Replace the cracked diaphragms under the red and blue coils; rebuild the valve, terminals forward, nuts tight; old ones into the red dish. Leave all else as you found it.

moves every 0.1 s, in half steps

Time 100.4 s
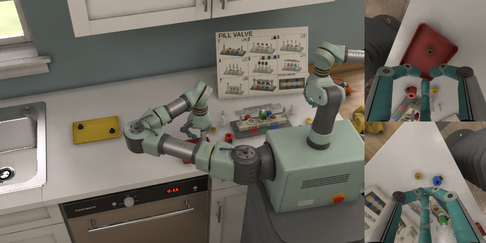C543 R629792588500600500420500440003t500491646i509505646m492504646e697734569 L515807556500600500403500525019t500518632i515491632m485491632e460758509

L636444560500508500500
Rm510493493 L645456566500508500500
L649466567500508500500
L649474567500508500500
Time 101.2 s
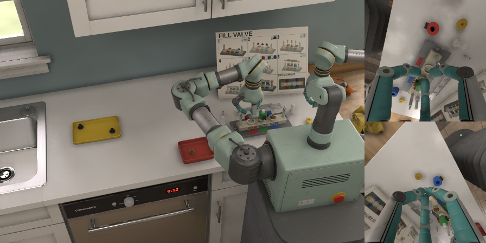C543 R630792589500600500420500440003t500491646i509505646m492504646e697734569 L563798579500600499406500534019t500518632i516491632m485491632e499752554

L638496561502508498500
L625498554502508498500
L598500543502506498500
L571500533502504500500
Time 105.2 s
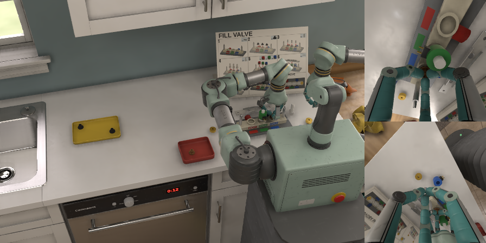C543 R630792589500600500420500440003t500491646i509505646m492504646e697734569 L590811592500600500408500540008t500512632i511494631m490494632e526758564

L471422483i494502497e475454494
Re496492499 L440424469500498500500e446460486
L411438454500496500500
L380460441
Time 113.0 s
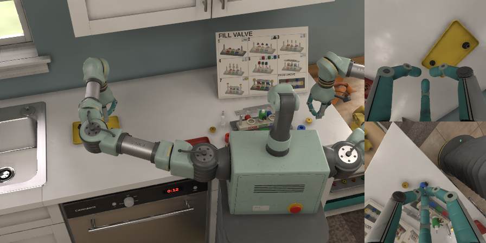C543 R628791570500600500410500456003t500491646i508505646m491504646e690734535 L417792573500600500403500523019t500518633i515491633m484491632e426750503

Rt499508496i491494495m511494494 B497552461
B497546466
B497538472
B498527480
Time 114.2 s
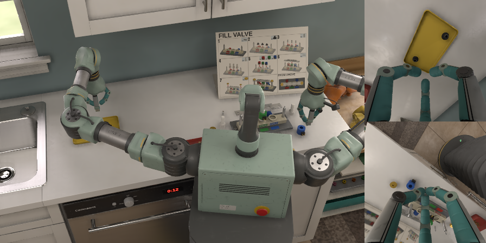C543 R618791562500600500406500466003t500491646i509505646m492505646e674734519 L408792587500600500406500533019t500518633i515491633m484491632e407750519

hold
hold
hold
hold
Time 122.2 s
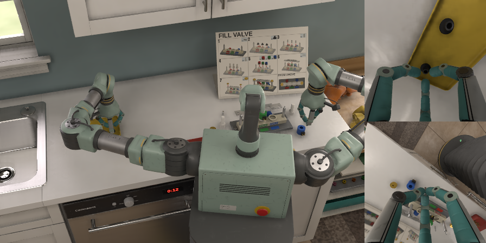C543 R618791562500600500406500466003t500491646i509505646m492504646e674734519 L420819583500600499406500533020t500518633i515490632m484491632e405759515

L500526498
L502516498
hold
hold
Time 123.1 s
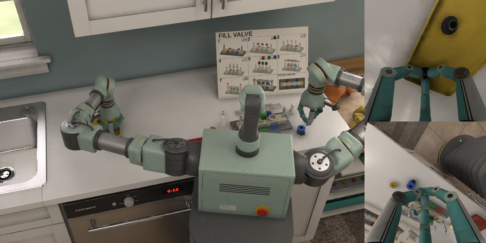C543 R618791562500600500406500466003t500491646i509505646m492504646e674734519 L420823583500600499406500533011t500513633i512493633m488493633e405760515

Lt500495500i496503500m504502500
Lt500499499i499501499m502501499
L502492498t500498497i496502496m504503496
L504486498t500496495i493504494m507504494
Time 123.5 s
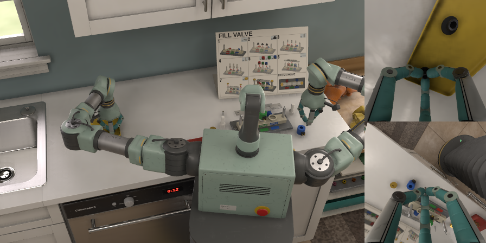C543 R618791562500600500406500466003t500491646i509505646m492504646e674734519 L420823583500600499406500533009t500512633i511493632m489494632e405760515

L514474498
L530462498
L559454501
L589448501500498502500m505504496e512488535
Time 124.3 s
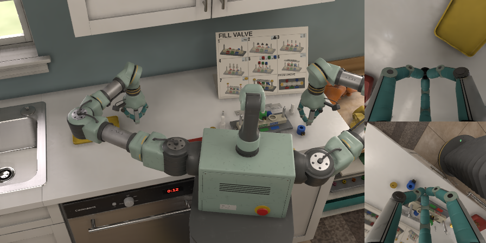C543 R618791562500600500406500466003t500491646i509505646m492504646e674734519 L451807584500600500405500531008t500512632i510494632m490494632e410757525

L659448499500494500500
L659450501500494500500
L661454501e585484607
L661456501500494498500e595484605
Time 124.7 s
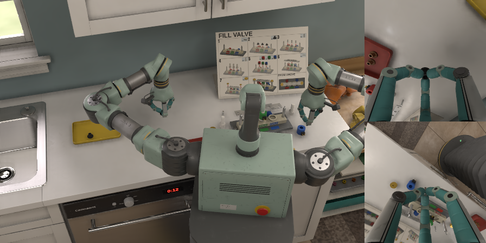C543 R618791562500600500406500466003t500491646i509505646m492504646e674734519 L479799585499600500404499527008t500512632i510494632m490494632e421755543

L663462501500494498500e609480604
L663464499500494498500e619486599
L663468499500494500500
L663472501
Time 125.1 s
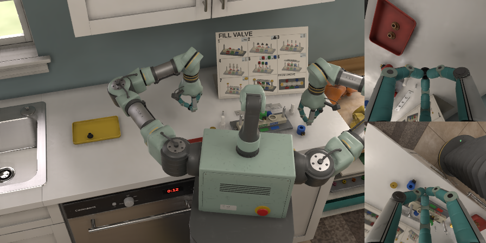C543 R618791562500600500406500466003t500491646i509505646m492504646e674734519 L507793586499600500403499524008t500512632i510494632m490494632e441752560

L663480501500494500500
L665486500500494498500
Rt499508496i489495494m509494495 L665494500500494498500
L663506501502494498500
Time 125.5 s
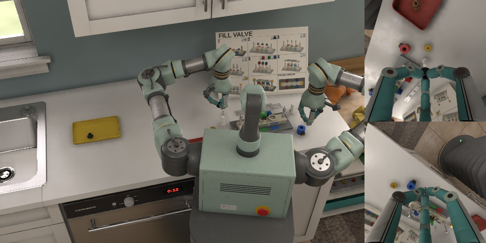C543 R619791562500600500406500466003t500491646i508505646m491504646e674734519 L537791586499600499402499520008t500512632i510494632m490494632e467750572

L657524499t500496498i495505496
L649542498502496498500
L625564499502496498500
L595578499500496498500
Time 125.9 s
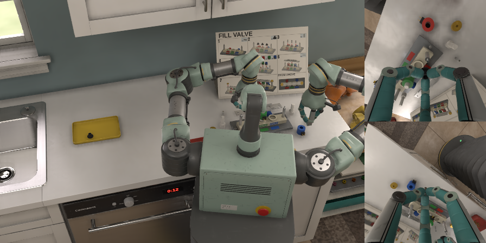C543 R619791562500600500406500466003t500491646i508505646m491504646e674734519 L562800587499600499402500517008t500512632i511494632m490494631e493754575

L554580500
L526570499502498498500
L508544499e512542497
hold
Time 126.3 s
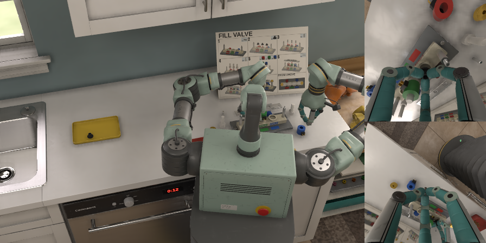C543 R618791562500600500406500466003t500491646i508505646m491504646e674734519 L568811587500600500401500516008t500512632i511494632m490494631e500763575

hold
hold
hold
hold
Rt499508496i490494494m510494494 L496498498
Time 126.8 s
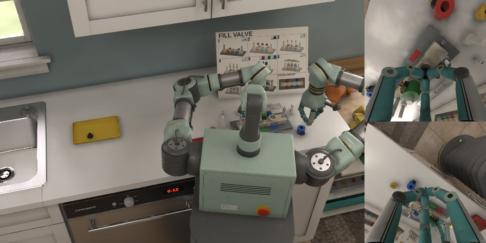C543 R619791562500600500406500466003t500491646i508505646m491504646e674734519 L568811587500600500401500516008t500512632i511494632m490494631e500764575

L492500499
hold
L494498499
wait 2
L498500496
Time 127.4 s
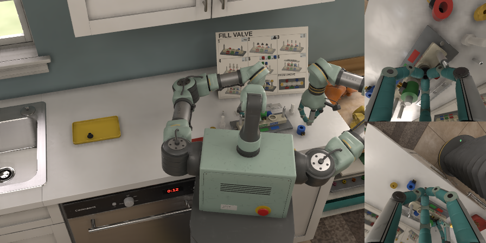C543 R619791562500600500406500466003t500491646i508505646m491504646e674734519 L567811587500600500401500516008t500512632i511494632m490494631e499764575

L497504494
L497510494
L498512496
L498514498
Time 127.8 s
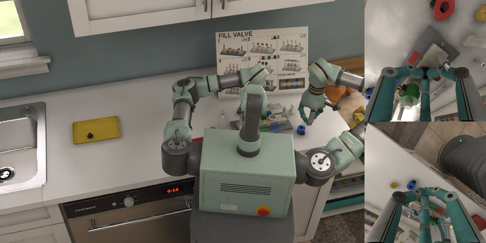C543 R619791562500600500406500466003t500491646i508505646m491504646e674734519 L567813587500600500401500516008t500512632i511494632m490494631e499766574

L498512498
hold
L498502498500500500500
Lt500495497i494503496m504505497
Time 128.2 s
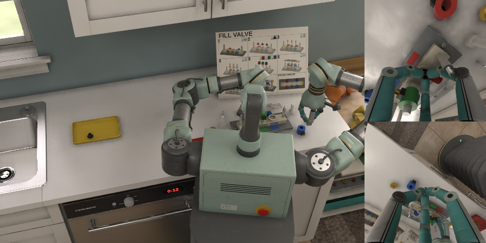C543 R619791562500600500406500466003t500491646i508505646m491504646e674734519 L567815587500600500401500516008t500512632i511494632m490494631e499767574

hold
hold
L498496498t500498498i497502498m503502498
Lt500501500i500501500m501499500
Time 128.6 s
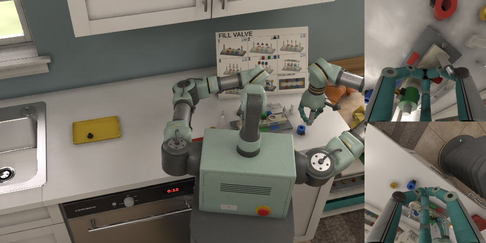C543 R619791562500600500406500466003t500491646i508505646m491504646e674734519 L567815587500600500401500516008t500512632i510494631m489495632e499767574

Lt500502500i502500500m499499500
Lt500503500i503499500m498498500
Lt500503500i504498500m497498500
L498492496i503498500
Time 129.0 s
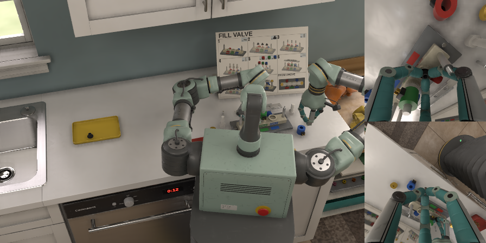C543 R619791562500600500406500466003t500491646i508505646m491504646e674734519 L567815587500600500401500516014t500516632i513493632m487493632e499767574

L496474497t500502500
L494450497i501499501m499499500
L480426498500504500500m499499500
L459412497500508500500
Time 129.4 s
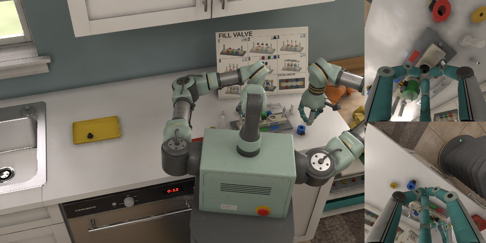C543 R619791562500600500406500466003t500491646i508505646m491504646e674734519 L566808587500600500401500517018t500518632i515491632m485492632e498762575

L423412493500514500500
L388422491500518500500
L362440490500524500500
L348458490498528500500
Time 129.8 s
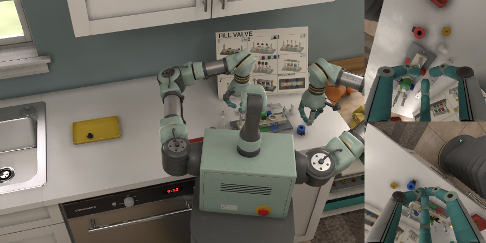C543 R619791562500600500406500466003t500491646i508505646m491504646e674734519 L550794586500600500404500527019t500518632i515491633m485491632e482752575

L342476489498532500500e355486469
L339490487498534500500e352498457
L339500487500534500500
L339504487500534502500
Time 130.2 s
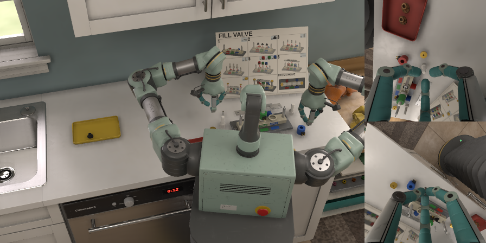C543 R618791562500600500406500466003t500491646i508505646m491504646e674734519 L522792584501600500411501546019t500518632i515491633m485491632e455750568

L339510487500534502500
L342514489498534502500
L342518489498534500500
L342522489500534500500
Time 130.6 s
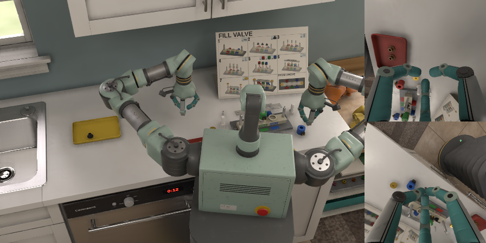C543 R618791562500600500406500466003t500491646i508505646m491504646e674734519 L494795582500600500422500563019t500518632i515491633m485491632e432750553

L343524486500534500500
Rt499508496m511494493 L343526486500534502500
L346528488500534502500
L346530488500536502500
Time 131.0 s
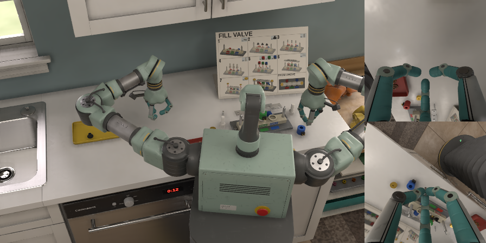C543 R618791562500600500406500466003t500491646i509505646m492504646e674734519 L466799580500600500437500578019t500518632i515491633m485491632e415751534

L346532488500536500500
L346532488500536500500
L346534488500534500500
L346536488500534502500
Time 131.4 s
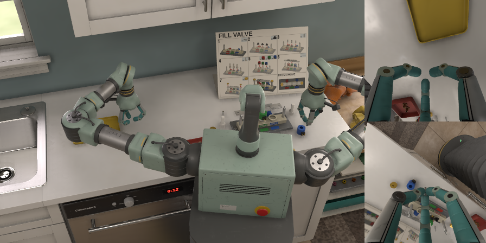C543 R618791562500600500406500466003t500491646i509505646m492504646e674734519 L439806579501600499455501589019t500518632i515491633m485491632e406754517

L348538488500534502500
L349536488502532502500
L362534488502526502500
L376532489502522502500
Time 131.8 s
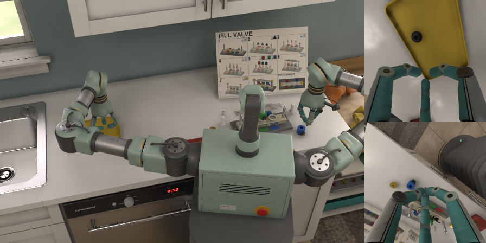C543 R618791562500600500406500466003t500491646i509505646m492504646e674734519 L412813577501600499472501596019t500518632i515491633m485491632e403756507

L402526492500516502500
L427518493500510502500
L457508495
L481502496
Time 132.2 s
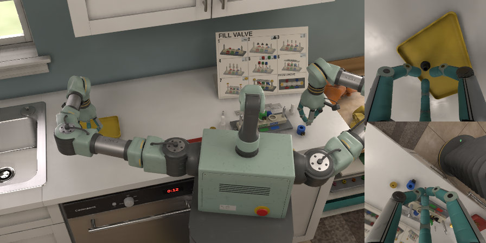C543 R618791562500600500406500466003t500491646i509505646m492504646e674734519 L397817576500600499480501598019t500518632i515491633m485491632e403756506

hold
hold
hold
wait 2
L506496497
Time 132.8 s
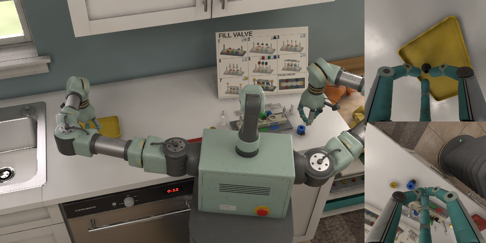C543 R618791562500600500406500466003t500491646i509505646m492504646e674734519 L396817576500600499480500598019t500518632i515491633m485491632e403756506

L508496497
hold
hold
hold
L504508500500502500500
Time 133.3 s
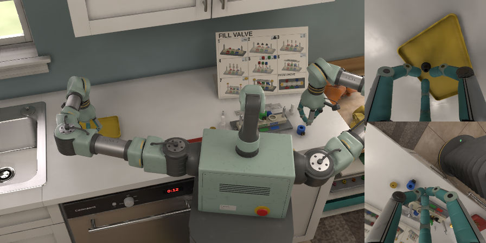C543 R618791562500600500406500466003t500491646i509505646m492504646e674734519 L397817576500600500480500598019t500518632i515491633m485491632e403756506

L506520501502502500500
L506528499
L504526498
L502516498
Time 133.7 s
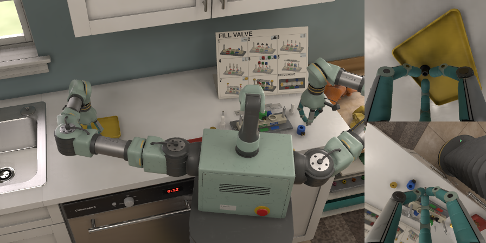C543 R618791562500600500406500466003t500491646i509505646m492504646e674734519 L398822576500600500480500598019t500518632i515491633m485491632e403757506

hold
hold
hold
Lt500496500i496502500m503502500
L502498498t500495500m504502500
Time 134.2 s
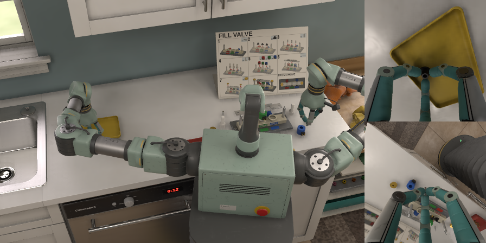C543 R618791562500600500406500466003t500491646i509505646m492504646e674734519 L398823576500600500480500598018t500517632i515492633m485492632e403757506

Li495502500m504502500
Rt499508496i490494494m510494494 Lt500496500i495503500m504502500
Lt500498500i498501500m502501500
Lt500499499i498502498m502501498
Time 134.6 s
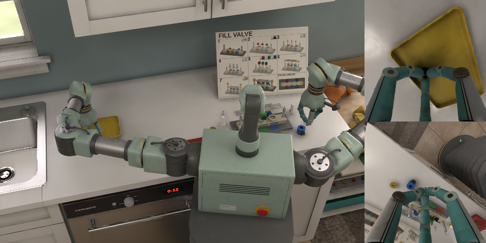C543 R618791562500600500406500466003t500491646i509504646m492504646e674734519 L398823576500600500480500598010t500513633i511494634m488493633e403757506

L502492498t500498497i495503495m505503496
L504486498t500496496i493504494m507504494
L514470498t500496497m506504495
L530458500500498500500i494503496m506503496
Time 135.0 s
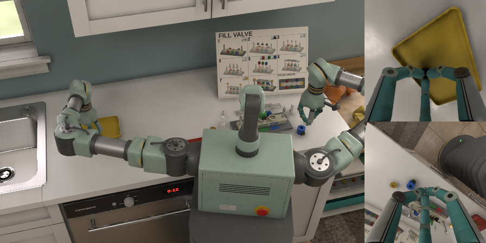C543 R618791562500600500406500466003t500491646i509504646m492504646e674734519 L399820576500600500480500598008t500512631i510494632m489494631e403757506

L563448503500496500500
L593446507500492500500
L624444509500488500500
L644446509498484500500
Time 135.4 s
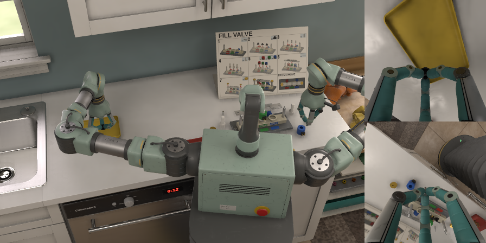C543 R618791562500600500406500466003t500491646i509504646m492504646e674734519 L415811578500600500475499597008t500512631i510494632m489494631e403756508

Re498498502 L654448510498482500500e519484558
L658452511500478500500
L660454511500476498500
L662456511500474498500
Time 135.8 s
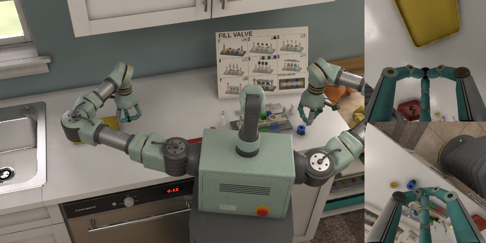C543 R618791562500600500406500466003t500491646i509504646m492504646e674734519 L443803581500600500463500593008t500512631i510494632m489494631e407753518

L662460509500474498500
L662462511500476500500
L662466511500476500500
L664468511500474498500
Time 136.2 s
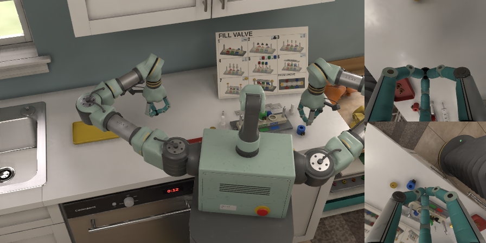C543 R618791562500600500406500466003t500491646i509504646m492504646e674734519 L472797583499600500449499586008t500512631i510494632m489494631e417751536

L664470509500474498500
L664472509500474498500
L664474511500476500500
L664476511500476500500i495503497m505504497
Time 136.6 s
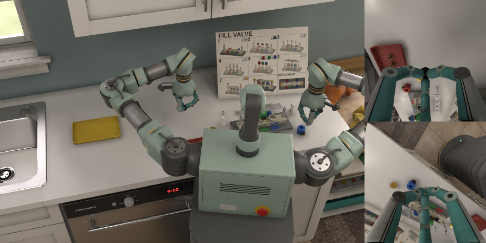C543 R618791562500600500406500466003t500491646i509504646m492504646e674734519 L501793585499600500437500577008t500512631i510494632m489494631e435749556

L664480511500474500500
L664482511500474498500
L664486511500474498500
Rt499509495i490495494m509493494 L664490511500476498500
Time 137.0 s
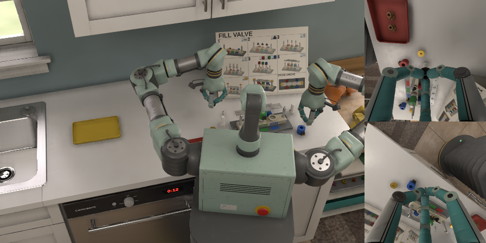C543 R618791562500600500406500466003t500491646i509504646m492504646e674734519 L530790588500600499425500566008t500512631i510494632m489494632e461748570

L662496511502476500500
L662500511502476500500
Rt499508496 L662508511502474500500
L660516509502476498500
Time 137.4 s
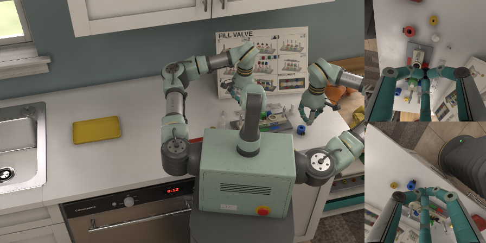C543 R619791562500600500406500466003t500491646i508505646m491504646e674734519 L559791590499600499416500554008t500512631i510494632m489494632e489747575

L656532510502476498500
L650546508502480498500
L628564509502482498500
L599578506502486498500
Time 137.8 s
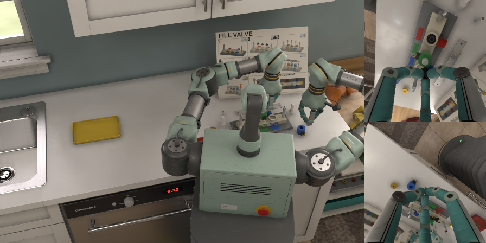C543 R619791562500600500406500466003t500491646i508505646m491504646e674734519 L585800592499600499410500543008t500512631i510494632m489494632e516751572

L561578505502490498500
L530568502502494498500
L508544501
hold
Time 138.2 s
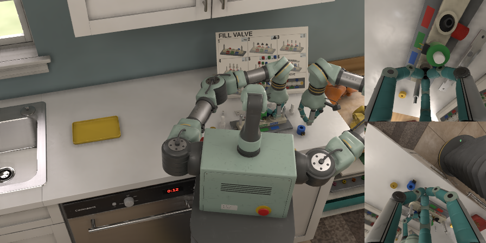C543 R619791562500600500406500466003t500491646i508505646m491504646e674734519 L591811593500600499408500540008t500512631i510494632m489494632e525759569

hold
L498498496
hold
hold
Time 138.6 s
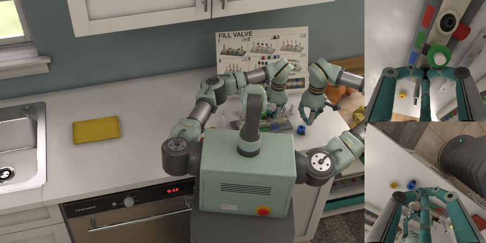C543 R619791562500600500406500466003t500491646i508505646m491504646e674734519 L591811593500600500408500540008t500512631i510494632m489494632e525759569

L496500497
L495504493
L495510493
L495514495m506504496
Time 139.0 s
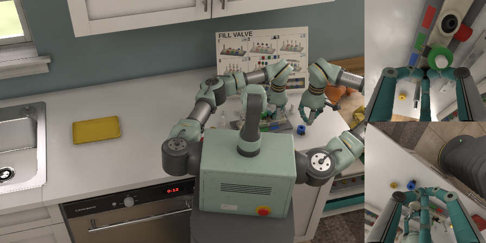C543 R619791562500600500406500466003t500491646i508505646m491504646e674734519 L591813592500600500408500540008t500512631i510494632m489494632e525760569

L496514497
L496512498
L498510498
hold
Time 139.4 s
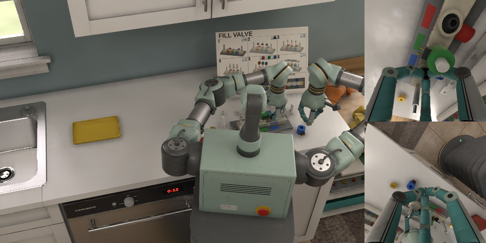C543 R618791562500600500406500466003t500491646i508505646m491504646e674734519 L591814592501600500408501540009t500514632i510495631m489495631e524762569

Li496503498m505503497
Rt499508495i491494494m510494494
Rt499508495
Rt499508496 Li497502498m504502498
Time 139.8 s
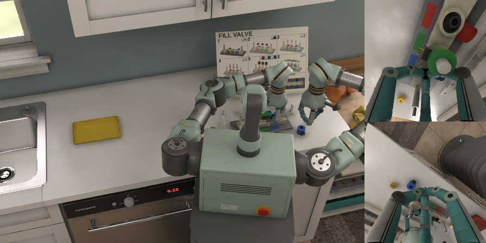C543 R619791562500600500406500466003t500491646i509504646m492504646e674734519 L591815592500600500408500540008t500513632i511495632m489495631e524762569

Li496502497m504503497
Lt500498499i498501499m502502499
Rt499509495 L496496497t500501500i500501500m500501500
Rt499509495 Lt500502500i501500500m499499500
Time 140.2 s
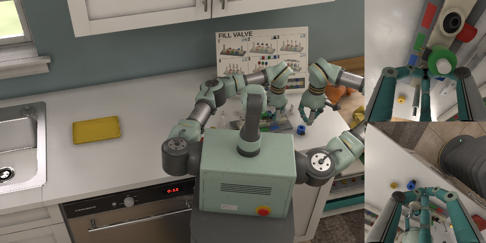C543 R619791562500600500406500466003t500491646i509504646m492504646e674734519 L591815592500600500408500540009t500514632i511495632m489495631e524762569

Rt499509495 Lt500503500i503499500m498499500
Rt499508496 Lt500503500i503498500m497498500
Lm498499500
L498484498
